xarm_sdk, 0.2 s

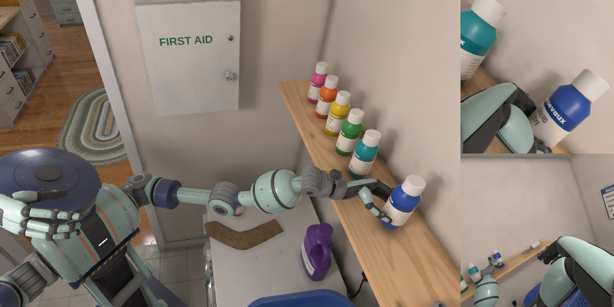R 276 -46 1645, 31 82 -48, 95 -21 25, 96, tips 15 -12 123, 21 106 124, 4 106 125, -13 107 122. L 824 480 1503, 95 -17 -26, -17 -98 2, 51, tips 15 -13 125, 20 -78 125, 3 -79 125, -13 -77 121. Camera 773 -145 2161, -44 57 -70, 80 61 0
right.set_servo_cartesian([275.6, -45.6, 1644.7, 153.0, -57.4, 100.7])
right.set_gripper_position(850)
right.move_thumb(14.9, -12.0, 123.1)
right.move_index(21.1, 105.6, 124.2)
right.move_middle(3.9, 106.3, 125.3)
right.move_ring(-12.6, 106.7, 121.6)
left.set_servo_cartesian([823.9, 479.6, 1502.7, 176.6, -75.1, -6.8])
left.set_gripper_position(449)
left.move_thumb(14.8, -12.8, 124.5)
left.move_index(20.1, -77.9, 125.3)
left.move_middle(3.4, -79.0, 125.1)
left.move_ring(-13.0, -76.9, 121.3)

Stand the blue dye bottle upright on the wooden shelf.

right.set_servo_cartesian([275.1, -45.9, 1644.8, 152.9, -57.5, 100.8])
left.set_servo_cartesian([828.9, 477.7, 1491.7, 176.7, -75.2, -6.9])
left.set_gripper_position(320)
left.move_thumb(17.1, -45.7, 116.6)
left.move_index(20.0, -59.7, 121.9)
left.move_middle(4.0, -69.2, 123.3)
left.move_ring(-12.5, -73.1, 120.7)
